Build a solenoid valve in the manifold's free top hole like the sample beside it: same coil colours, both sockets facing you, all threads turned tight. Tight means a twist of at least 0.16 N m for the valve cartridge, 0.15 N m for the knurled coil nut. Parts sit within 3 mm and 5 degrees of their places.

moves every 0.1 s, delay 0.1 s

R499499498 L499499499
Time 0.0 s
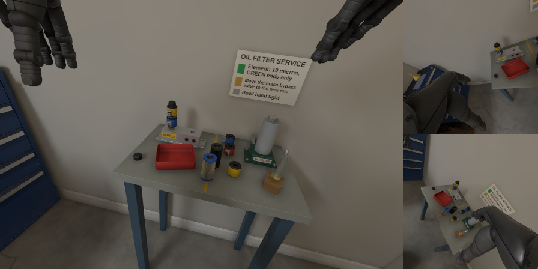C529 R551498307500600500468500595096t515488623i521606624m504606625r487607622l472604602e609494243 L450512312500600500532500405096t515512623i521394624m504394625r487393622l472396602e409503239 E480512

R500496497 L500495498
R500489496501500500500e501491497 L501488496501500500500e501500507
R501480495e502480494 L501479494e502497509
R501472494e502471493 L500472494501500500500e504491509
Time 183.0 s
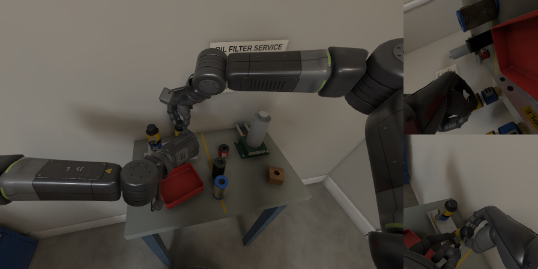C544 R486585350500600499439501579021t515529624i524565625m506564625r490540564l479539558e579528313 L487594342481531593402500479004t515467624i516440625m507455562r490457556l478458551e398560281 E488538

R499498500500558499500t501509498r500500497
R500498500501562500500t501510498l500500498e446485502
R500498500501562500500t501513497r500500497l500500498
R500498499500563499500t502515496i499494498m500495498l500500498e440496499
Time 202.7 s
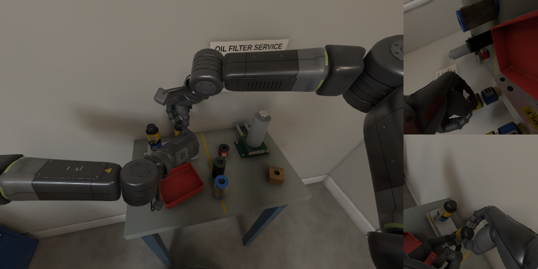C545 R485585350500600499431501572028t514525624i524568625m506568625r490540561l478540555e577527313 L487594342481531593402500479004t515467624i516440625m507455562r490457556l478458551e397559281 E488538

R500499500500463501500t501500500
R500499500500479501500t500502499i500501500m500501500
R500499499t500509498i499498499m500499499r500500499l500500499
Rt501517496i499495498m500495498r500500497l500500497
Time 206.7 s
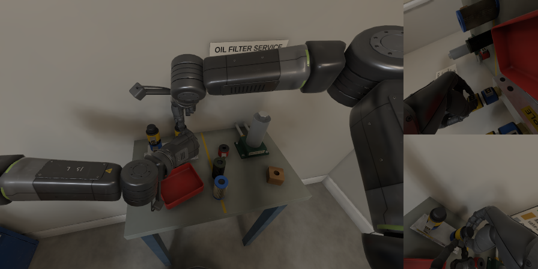C544 R485586350500600498488502599020t514529624i524564625m506564624r490540561l479540556e569525315 L487594342480531593402500479004t516467624i516440625m507455562r490457556l478458551e398560281 E488538

R499498500501563499500r500500497l500500498e440495499
R499498500500562499500
R499498500500557499500i498492498r500501497l500501498
R500498499500550499500t504517495i498493498m500494498r500501498e455508496
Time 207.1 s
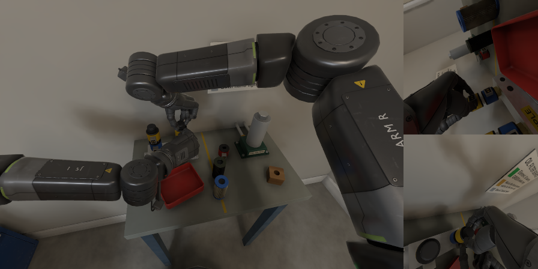C544 R485585350499600499565501576020t513529624i524564625m506564624r490540559l479540553e548523315 L487594342481531593402500479004t516467624i516440625m507455562r490457556l478458551e398560282 E488538

R500498499500520499500t502507498i500497499m500497499r499500500l501500500
R500498499500485499500t500499500i501500500m500500499r500499501l500499501e507491498
R501498500500458500500t500498500i501501500m500501500
R501498500500445501500t500498500i500501500m500501500r500500501e545490502
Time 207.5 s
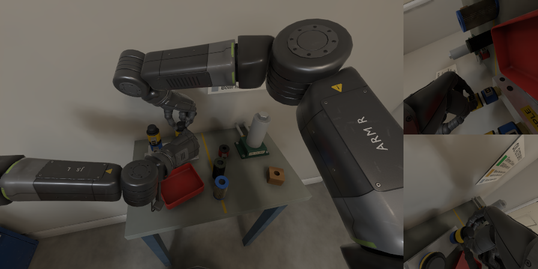C544 R485586351500600499575500567022t513528624i524565625m506565624r490540558l479540553e540524314 L488594342481531593402500480004t515467624i516440625m507455562r490457556l478458551e398560281 E488538

R501499499500440501500t500498500i500502500m500502500
R501499498500439501500e556500500
R501499498500439500500
R501499499500439500500t500499500r500500501l501500501
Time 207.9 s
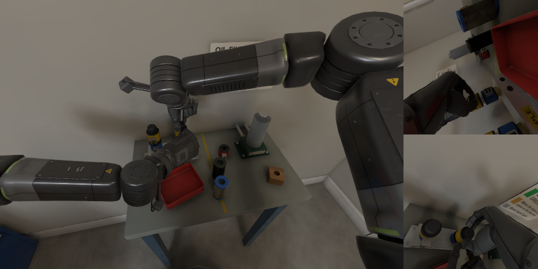C544 R485585350500600499504501600026t514525624i524567625m506567624r490540559l478539553e559521314 L487594342481531593402500480004t515467624i516440625m507455562r490457556l478458551e398560281 E488538

R501499499500443501500t501499500i500501500m500501500r500500502l501500503e545518498
R501499500500448501500l500500503
R500499499500452501500t501504500i499497500m501498501r500500506l500500505
R500500500500455501500m501497501
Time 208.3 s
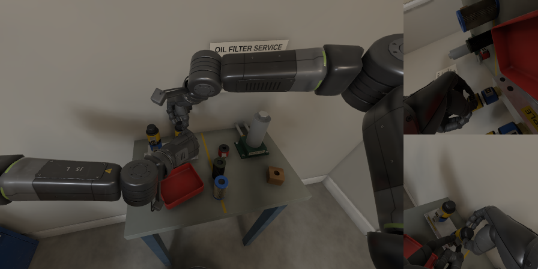C544 R485585350501600500434501575028t514525624i524567625m506568624r490540561l479539556e576527314 L487594342481531593402500479004t516467624i516440625m507455562r490457556l478458551e397560281 E488538

R500500500500459501500m500496501
R500499500500474501500t500502500i500501500m500500499
Rt501509498i500498499m500498498r500500499l500500499
R500499499500498500500t501517495i499494498m500495497r500500497l500500497
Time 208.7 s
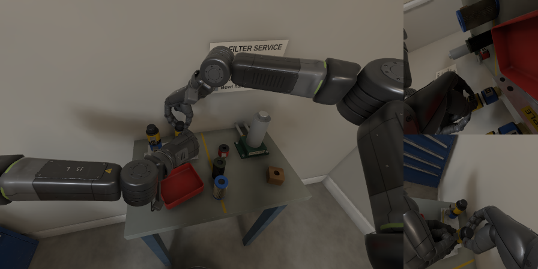C544 R485585350500600500408500539024t515526624i524565625m506565625r490540566l479539559e581536315 L487594342481531593402500479004t515467624i516440625m507455562r490457556l478458551e397560281 E488538

Rt501520494i499492498m499493498l501500497
Ri499492498m499493498r500500497
Ri499492498r500500497l501501498
R499499499500511500500m500493498l501500498
R499499499499527500500r500500497l500500498e497479496
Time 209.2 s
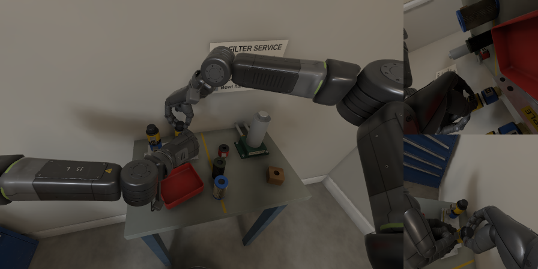C544 R485585350500600500408500538020t515529624i524564625m506563624r490540562l479540556e581536315 L487594342480531593402500479004t516467624i516440625m507455562r490457556l478458551e397560281 E488538

R499499499500539499500r500500497l500500498
R499499499500545499500e483478499
R499499499500548499500t503518494r500501498l500501498
R500499500500553500500
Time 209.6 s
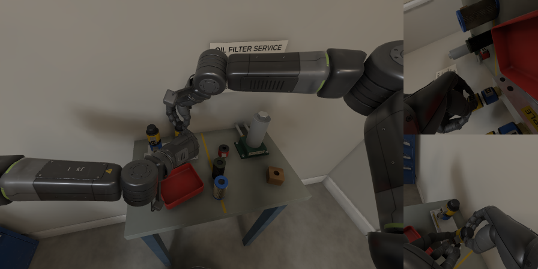C544 R485586350500600499433501574020t514529624i524563625m506563624r491540559l479540553e578528314 L487594342480531593402500479004t516467624i516440625m507455562r490457556l478458551e398560282 E488538

R500499500500557499500
R500499500500561499500t505518495m500493497r499501499l500501499e446486502
R500499500500563499500
R500498499501563499500e441497499
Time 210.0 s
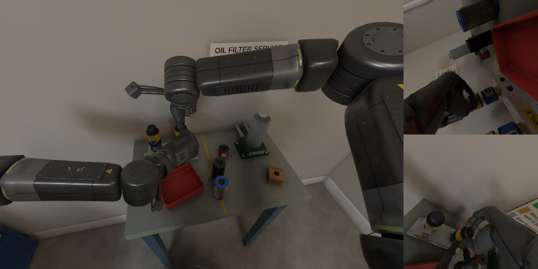C544 R485586351499600499501501600020t512529624i524563624m506564625r490541557l479541552e563523315 L487594342481531593402500479004t515467624i516440625m507455562r490457556l478458551e398560282 E488538

R500498499500561499500t510519495r500501499
R499498499500557499500e448508497
R500499499499549499500t510514497i499495499m500494498
Rt503505499i499498500m500497499
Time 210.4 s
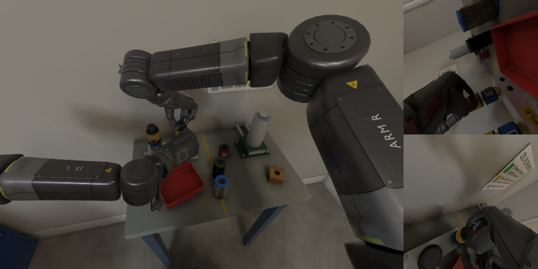C544 R485585351499600500573501568019t509530623i524562624m506565625r490542556l478542551e542523314 L488594342481531593402500480004t515467624i516440625m507455562r490457556l478458551e398559281 E488538

R501499499500497500500t499499500i500501500m500499500r500499500 L501499499
Rt499498500i500502500m500499499
Rt500498500i500503500m500500499
R501499498t500498500i500503500m500501500
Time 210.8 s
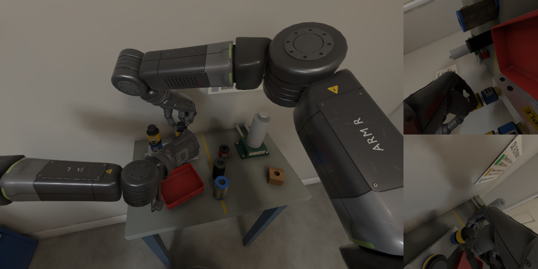C544 R485586351500600500581500558022t508528624i524563625m506566625r490541556l478541551e539525314 L487594342481531593402500480004t515467624i516440625m507455562r490457556l478458551e398560281 E488538

Rt500497500m500502500
Rt500499500i500501500m500501500
Rt500498500i500501500m500501500
Rt503499500i500502500m500501500r500499504l500500503
R501499499500497500500t505499500i499503500m500502500l500499503
